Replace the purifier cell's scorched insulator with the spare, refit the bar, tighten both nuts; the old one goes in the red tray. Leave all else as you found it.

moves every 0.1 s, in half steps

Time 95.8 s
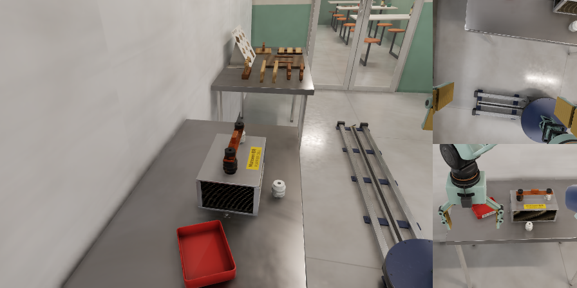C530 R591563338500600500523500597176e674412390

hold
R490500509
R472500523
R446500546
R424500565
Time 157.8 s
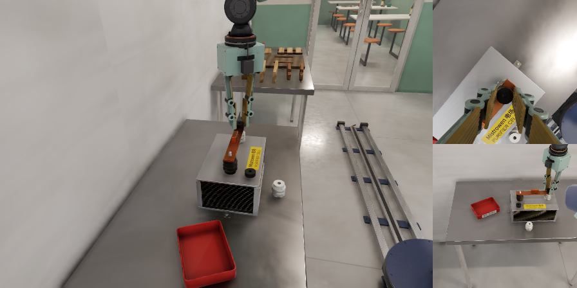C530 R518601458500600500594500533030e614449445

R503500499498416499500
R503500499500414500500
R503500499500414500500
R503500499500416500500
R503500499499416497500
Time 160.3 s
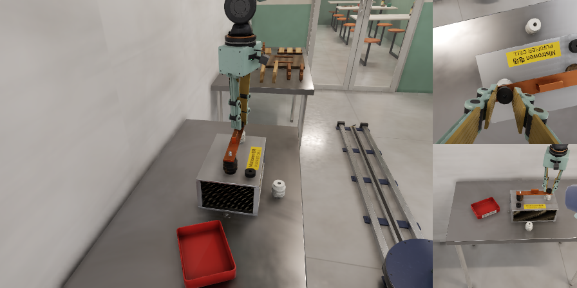C530 R518601458500600500448500415030e614449445

hold
hold
R502500501500500500512
hold
R500500500500514500500
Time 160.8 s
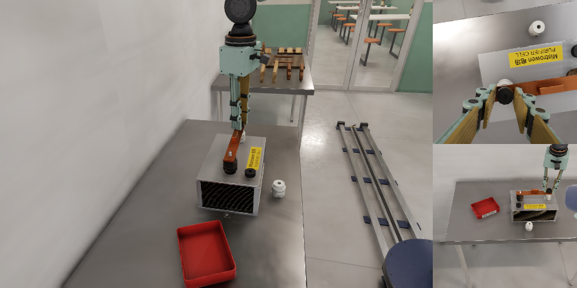C530 R518601458500600500450500413041e614449445

R498500499500532500500
R500500500500556500500
R500500500500574500500
R500500500500584500500
R500500500500586500500
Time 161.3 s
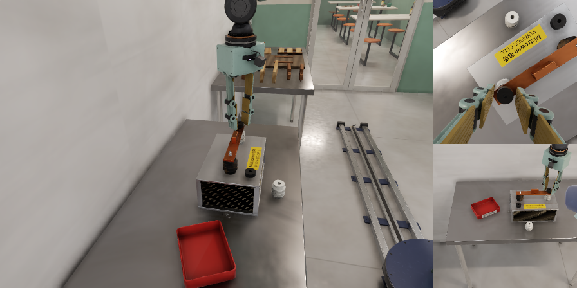C530 R518601458500600500414500448042e614449445

R500500500500586500500
R500500500500586500500
R500502500500586500500
R500500500500588500500
R500500500500586500500
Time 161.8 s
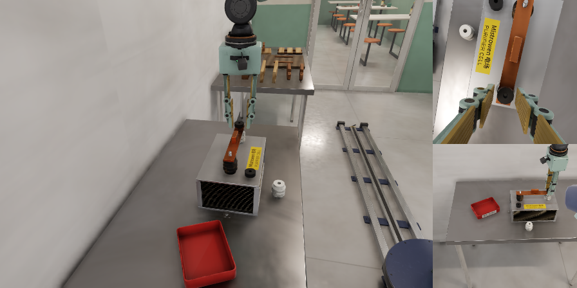C530 R518601458500600500403500523042e614449445

R500500500500586500500
R500500500501586498500
R500500500500586500500
R500500500500586500500
R500500500500586500500
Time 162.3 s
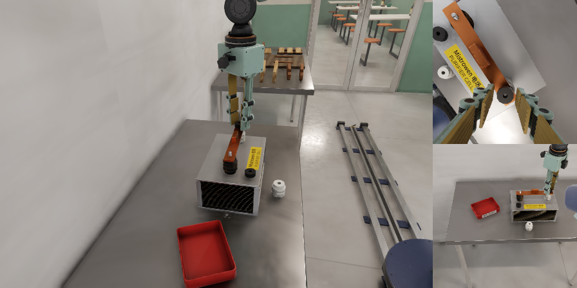C530 R518601458500600500440500580043e614449445

R500500500500584500500
R500500500500584500500
R500500500500586500500
R500500500500586500500
R500500500500586500500
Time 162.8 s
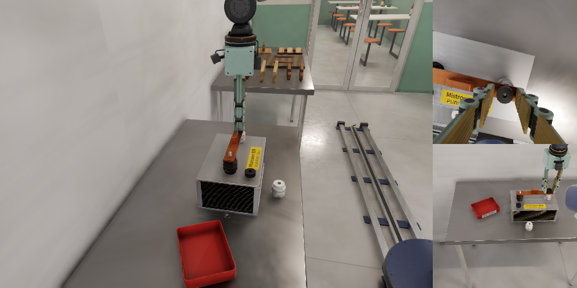C530 R518601458500600500513500599042e614449445

R500500500500586500500
R500500500500586500500
R500502500500586500500
R500498500500586500500
R500500500500584500500
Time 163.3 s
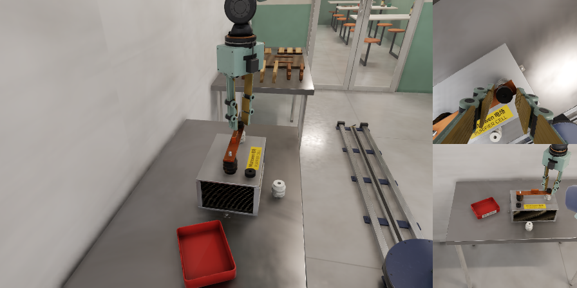C530 R518601458500600500578500562042e614449445

R500500500500586500500
R500500500500586500500
R500500500500586500500
R500500500500586500500
R500500500500586500500
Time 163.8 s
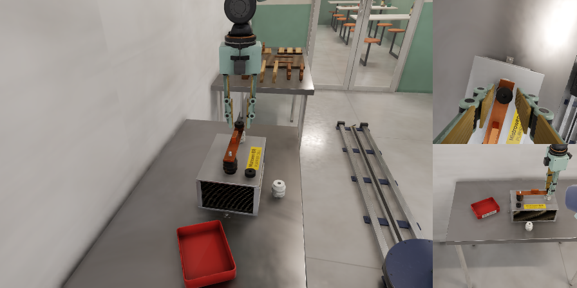C530 R518601458500600500598500482042e614449445

R500500500500586500500
R500500500500586500500
R500500500500586500500
R500500500500568500476
R500500500500538500500
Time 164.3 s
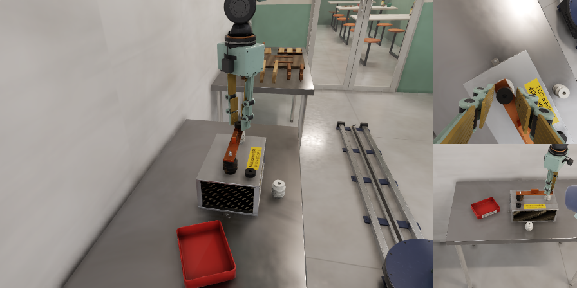C530 R518601458500600500561500421042e614449445

R500500500500494500500
R500500500500450500500
R500500500500424500500
R501500498500416500500
R501500498500414500500
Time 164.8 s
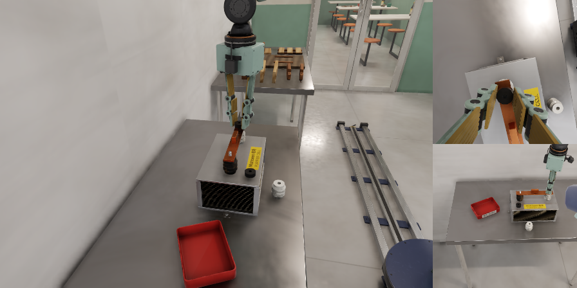C530 R518601458500600500587500451030e614449445

R501500498500414500500
R501500498500414500500
R503500499500414500500
R503500499500414500500
R503500499500416500500
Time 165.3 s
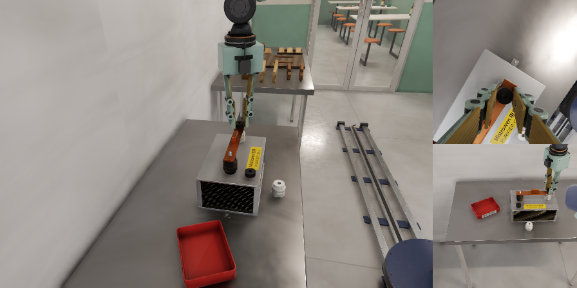C530 R518601458500600500597500526030e614449445

R503500499500416500500
R503500499500416500500
R503500499500414500500
R503500499500414500500
R503500499498416499500
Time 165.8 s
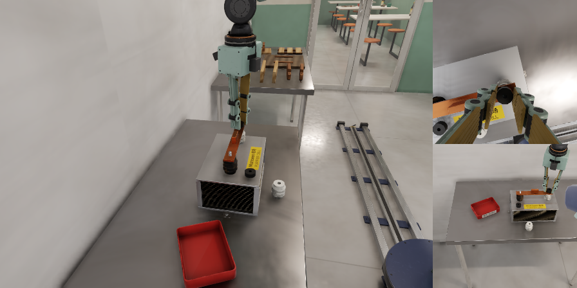C530 R518601458500600500552500585030e614449445

R503500499498416499500
R503500499500414500500
R503500499500414500500
R503500499501416498500
R503500499501416498500
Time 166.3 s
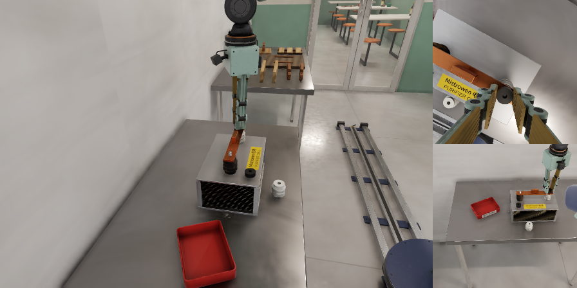C530 R518601458500600500479500598030e614449445

R503500499500414500500
R504500501500414500500
R502500501501416498500
R502500501501416498500
R502500501501416498500
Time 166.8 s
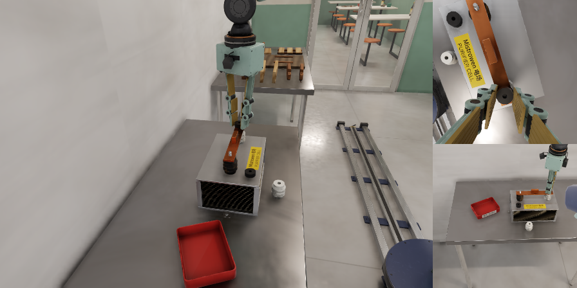C530 R518601458500600500418500557030e614449445

R502500501500414500500
R502500501500414500500
R502500501500414500500
R502500501501416498500
R502500501500416500500
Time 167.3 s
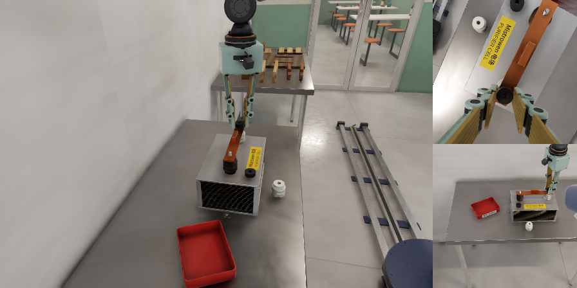C530 R518601458500600500401500484030e614449445

R502500501500416500500
R502500501501414498500
R502500501500416500500
R502500501500416500500
R500500500501440498500
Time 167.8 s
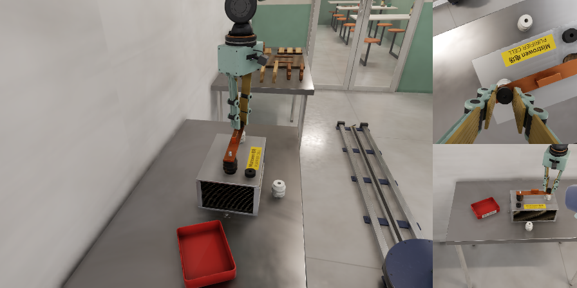C530 R518601458500600500439500421030e614449445

R500500500501472498500
R500500500500494500500
hold
hold
R500500500500498500512
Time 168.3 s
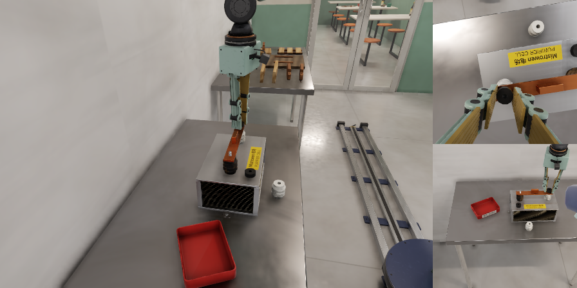C530 R518601458500600500450500414030e614449445

hold
R500500500500512500500
R500500500501532498500
R500500500501558498500
R500500500500576500500
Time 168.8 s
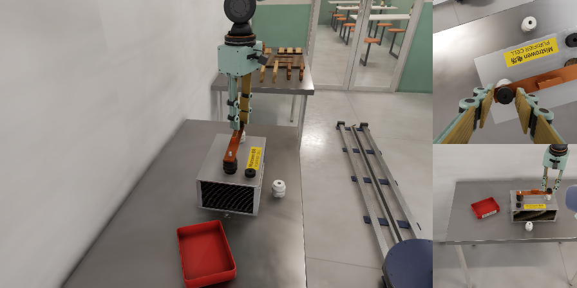C530 R518601458500600500433500426042e614449445

R500500500500584500500
R500500500500586500500
R500502500500586500500
R500500500500586500500
R500498500500586500500
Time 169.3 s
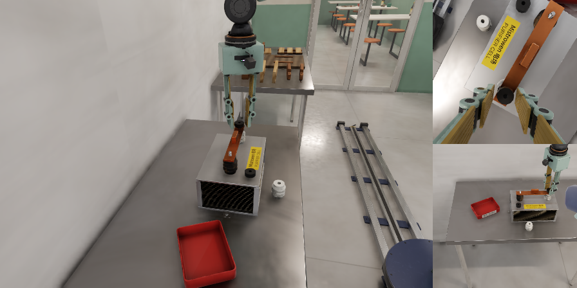C530 R518601458500600500400500493042e614449445

R500500500500586500500
R500500500502586501500
R500500500500586500500
R500500500500586500500
R502500501500586500500
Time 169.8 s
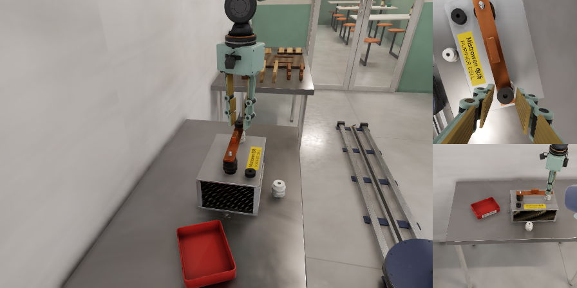C530 R518601458500600500419500558042e614449445

R500500500500586500500
R500500500500586500500
R500500500501586498500
R500500500500584500500
R498500499500586500500
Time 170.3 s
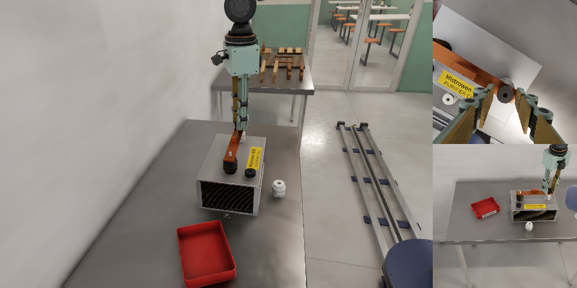C530 R518601458500600500490500599042e614449445

R500500500500586500500
R500500500500586500500
R500502500500586500500
R500500500500584500500
R500500500500584500500
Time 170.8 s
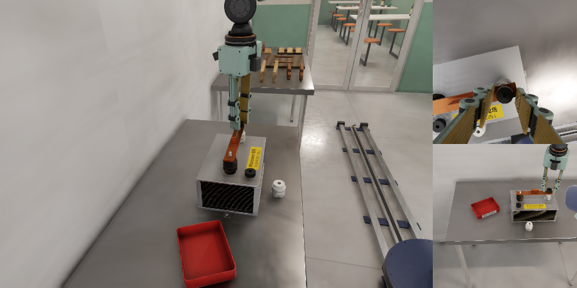C530 R518601458500600500562500579042e614449445

R500500500500586500500
R500500500500586500500
R500500500500586500500
R500500500500586500500
R500498500500586500500
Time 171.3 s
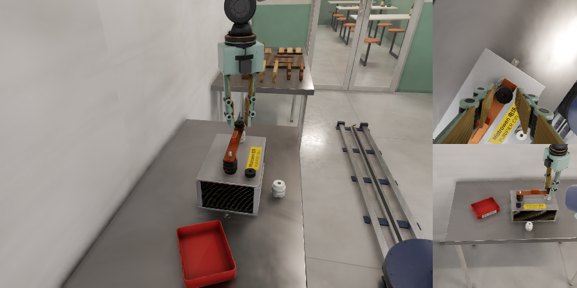C530 R518601458500600500599500513042e614449445

R500500500500586500500
R500500500500586500500
R500500500500584500500
R500500500500584500500
R500500500500586500500
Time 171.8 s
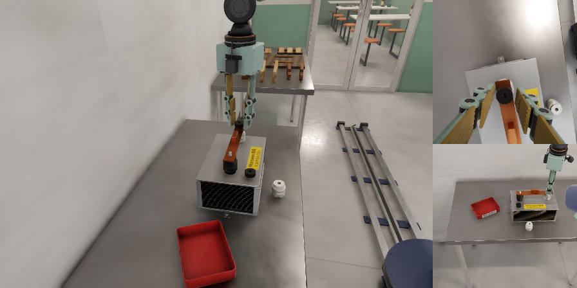C530 R518601458500600500580500441042e614449445

R500500500500570500476
R500500500500538500500
R500500500500494500500
R500500500500448500500
R500500500500422500500
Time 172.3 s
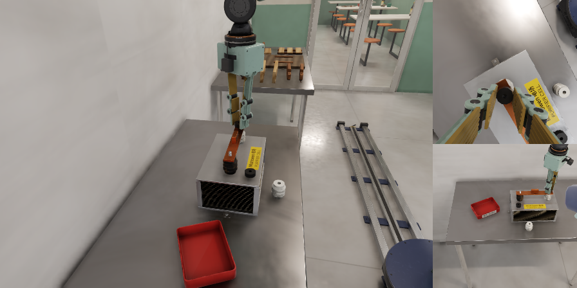C530 R518601458500600500569500428030e614449445

R501500498500414500500
R501500498500412500500
R501500498500412500500
R501500498500412500500
R503500499500414500500
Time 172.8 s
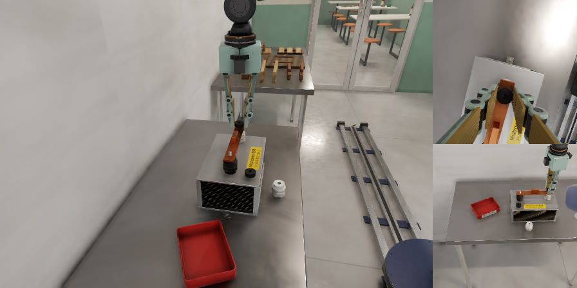C530 R518601458500600500599500490029e614449445

R503500499500414500500
R503500499500412500500
R503500499500412500500
R503500499500414500500
R503500499500414500500
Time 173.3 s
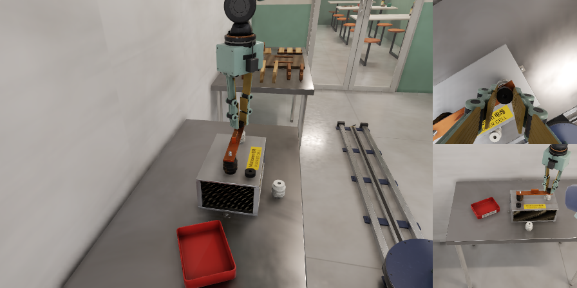C530 R518601458500600500573500568029e614449445

R503500499500412500500
R503500499500412500500
R503500499500412500500
R503500499498414499500
R503500499499414497500
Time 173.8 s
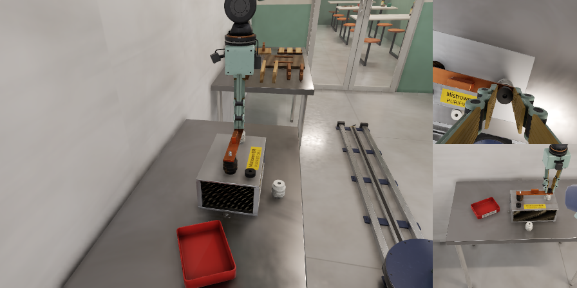C530 R518601458500600500504500600029e614449445

R503500499501412498500
R503500499500412500500
R504500500500414500500
R504500501500414500500
R502500501501412498500
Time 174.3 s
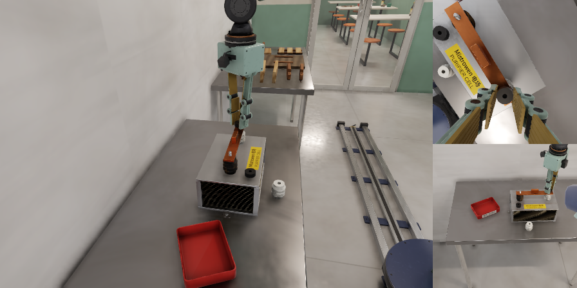C530 R518601458500600500432500574029e614449445

R502500501501412498500
R502500501500414500500
R502500501500414500500
R502500501500412500500
R502500501501412498500
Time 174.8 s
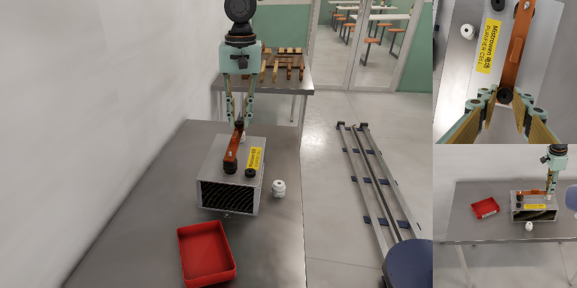C530 R518600458500600500400500505029e614449445

R502500501500412500500
R502500501500414500500
R502500501500414500500
R502500501500420500500
R502498501500436500500
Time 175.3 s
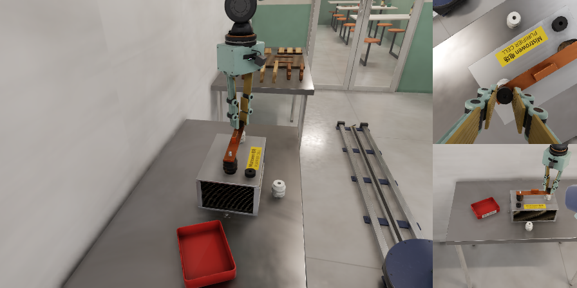C530 R518600458500600500420500439029e614449445

R500498500501454498500
R500494500501462498500
R500496500500468500500
R500496500500482500500
R500498500500494500500
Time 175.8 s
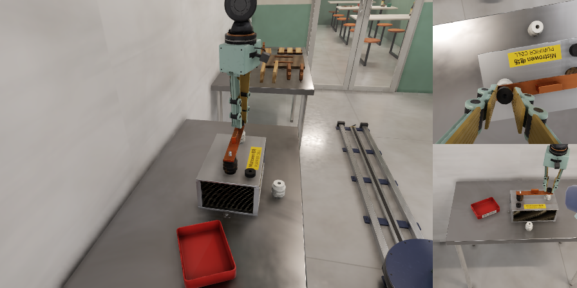C530 R518600458500600500450500414029e615448445

hold
hold
R500490500
R504480500
R522470500500498500500
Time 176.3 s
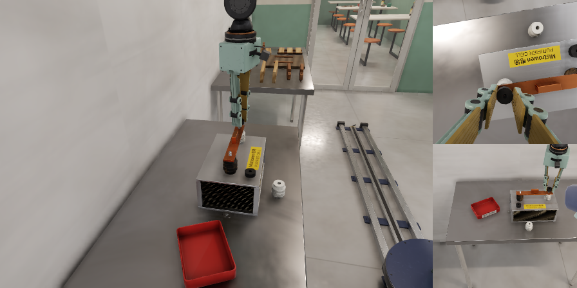C530 R518598458500600500450500414029e615448445

R545472500
R569500499500496500500
R578534498
R554572499499496497500
R522586500
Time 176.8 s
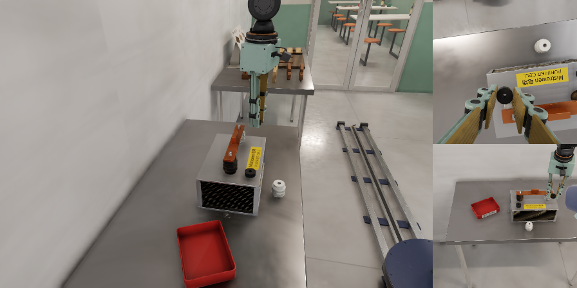C530 R533601458498600500452499412029e623440445

R502582501
R498562499
R500534500
R500520500501500503519
hold
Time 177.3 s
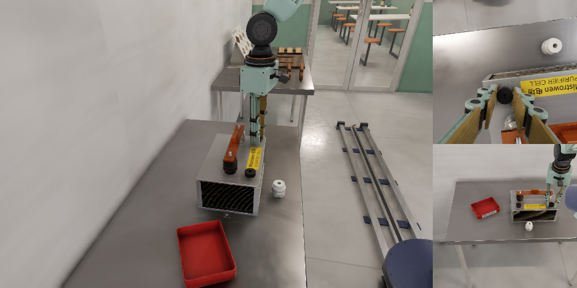C530 R533616458500600500453500412030e615448446

hold
hold
hold
hold
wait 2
R500484500
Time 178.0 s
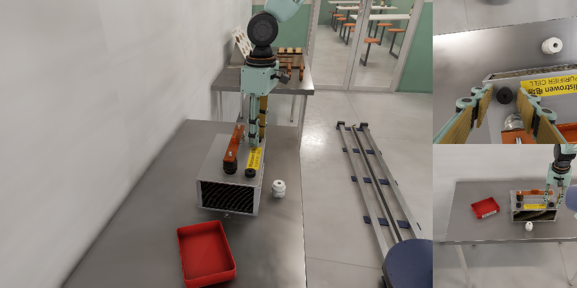C530 R533616458500600500453500412049e616448446

R500466500
R500442500
R498428499500504500486
R499420497501530498500
R496418494501558498500
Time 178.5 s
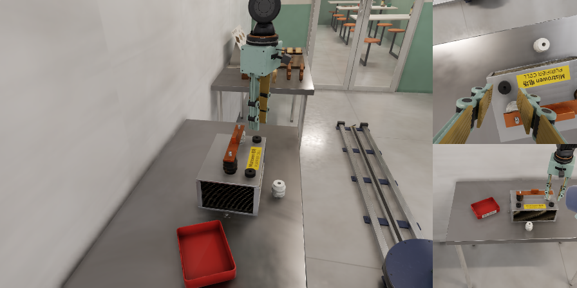C530 R533599458499600500441500419044e623440445

R481434482498572499500
R466450466498574499500
R450476451501574498500
R442494444501576498500
R439504440500576500500
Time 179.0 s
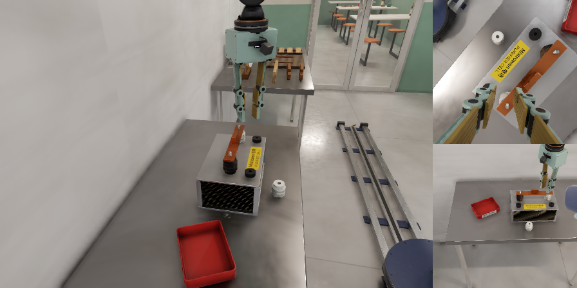C530 R524590448500600500406500466035e622440439

R442508444500574500500
R451522449499572502500
R461540462499564502500
R481554478499540502500
R492556493499514504465
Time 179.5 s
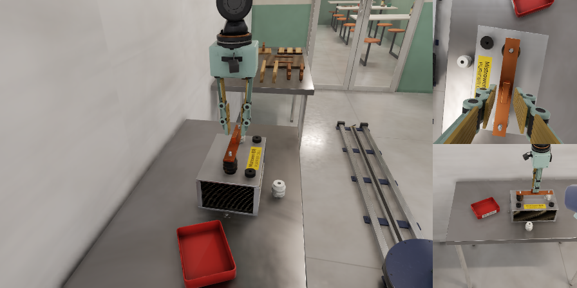C530 R513598437501600501403501523035e612450433

R500540500
hold
R500498500499500502500
hold
hold
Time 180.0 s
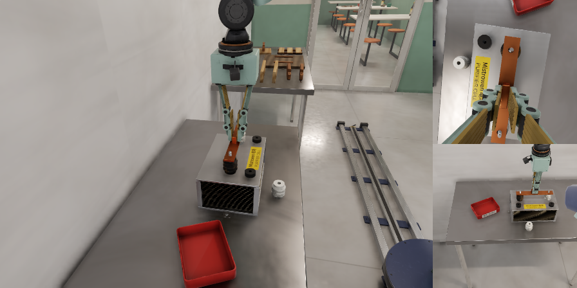C530 R513602437500600500403500523013e611451433

R500500500
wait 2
R500488500
R500478500
R500468500
R497466501
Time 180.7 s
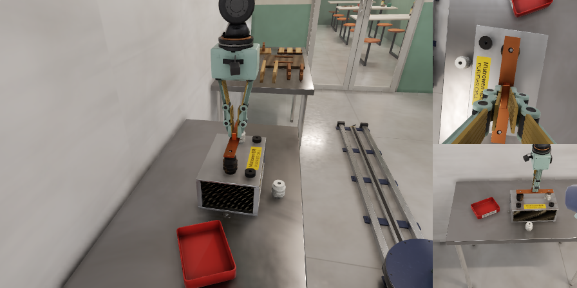C530 R513598437500600500403500523013e612450433

R485464505
R467468507
R441484514
R424508518
R439542515
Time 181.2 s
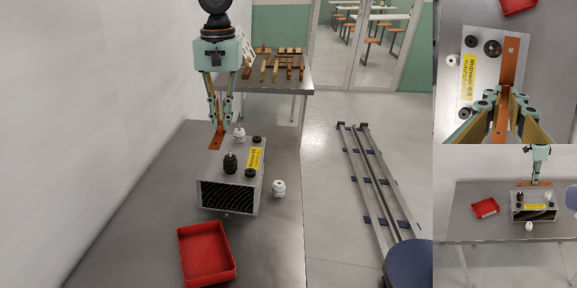C530 R503593440501600500403501523013e607456435

R467572507
R491578501
R500568500
R503548499
R503536499
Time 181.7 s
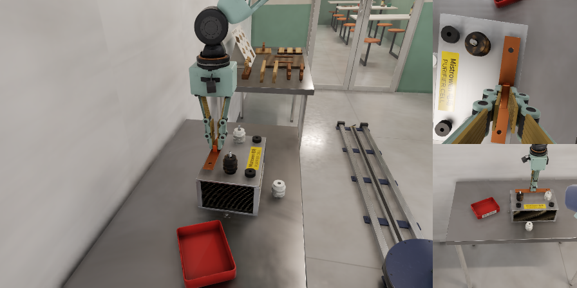C530 R498612441500600500403500523013e600466435

R503522499
R501514498500500500522
R500506500
hold
hold
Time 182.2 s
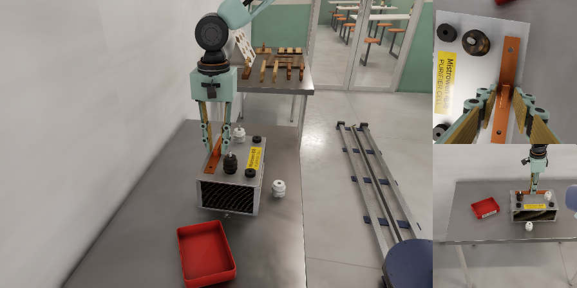C530 R498614441500600500403500523035e599468435

hold
hold
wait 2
R500470500
R501440498500496500527
R502410494500482500500
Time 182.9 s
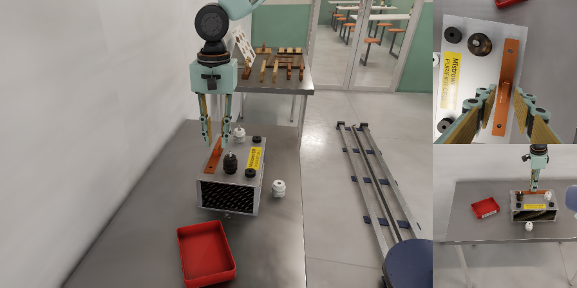C530 R498609441500600500402500522035e601465435

R506410483500466500500
R518432453501458498500
R532460422501456498500
R539492404501454498500
R541510404499454497500
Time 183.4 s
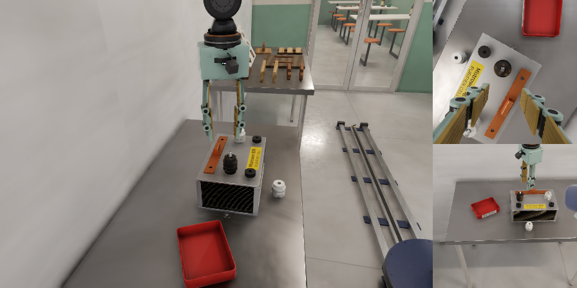C530 R505594424499600501402499483062e609454427

R529534430499458497500
R516562459499464497500
R506572483499478497500
R502564494
R502550501
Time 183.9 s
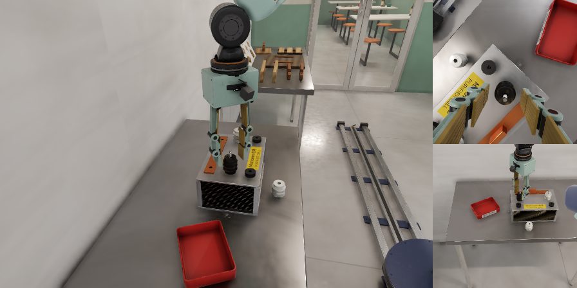C530 R508609416501600501407501462062e606457421

R501542503497502501467
R500522500
R500506500
hold
hold
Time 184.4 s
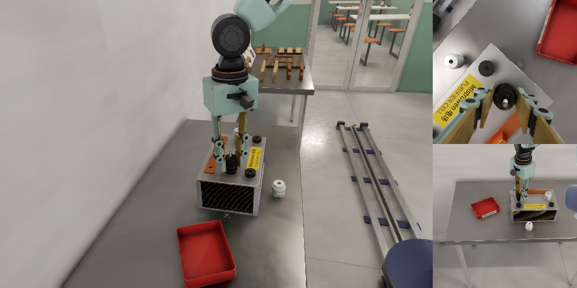C530 R508613416500600500407500463041e604460422

hold
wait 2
R500480500
R500460500
R500440500
R500436500
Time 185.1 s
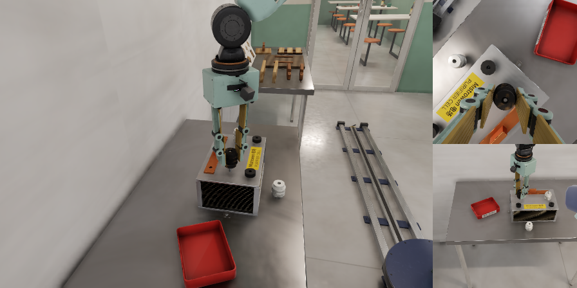C530 R508606417499600500407499463040e607456422

R500434500
R498434495
R486446465
R472462429
R458486398
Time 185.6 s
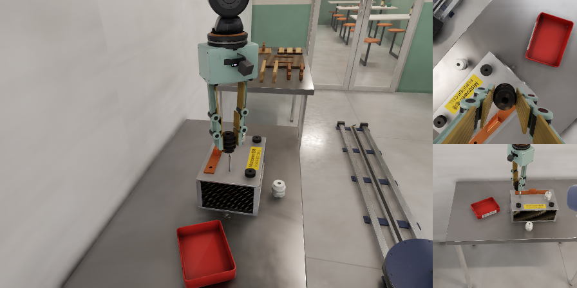C530 R506591410500600499407500463040e610453419

R453508383
R451540383
R454564390
R459586405
R465600414
